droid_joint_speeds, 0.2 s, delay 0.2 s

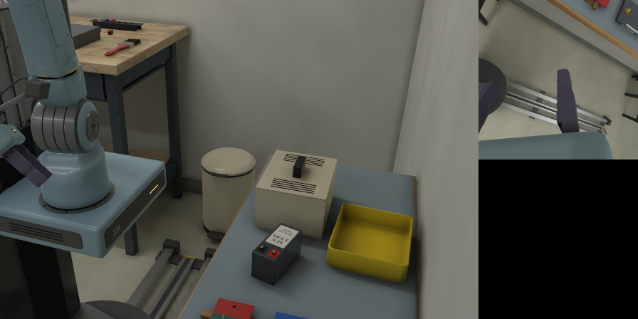R joints 79 4 -2 127 33 70 5, 247 -316 198, 68 8 -73, 52 -75 40, 72. Torso joints 468. Camera 693 -795 544, -26 84 -47, 95 30 1

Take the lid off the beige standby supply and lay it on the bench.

[-0.16, -0.10, 0.08, 0.13, 0.17, -0.25, 0.34, 0.08, 0.000]
